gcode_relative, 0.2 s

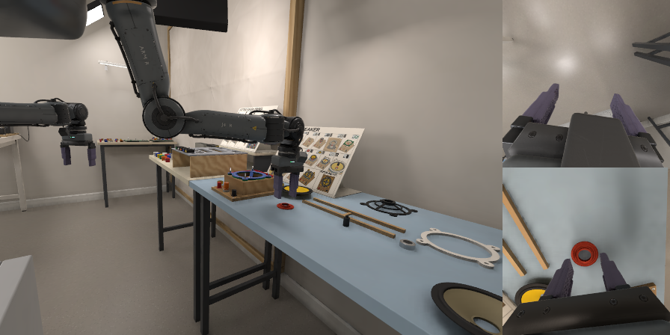R 205 -656 846, 0 0 -100, -46 89 0, 48. L 428 179 874, 0 0 -100, 0 -100 0, 94. Camera -510 -545 1055, 98 0 -18, 1 -100 4

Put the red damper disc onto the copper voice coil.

T1 G91 G1 X0.2 Y-1.1 Z-5.1
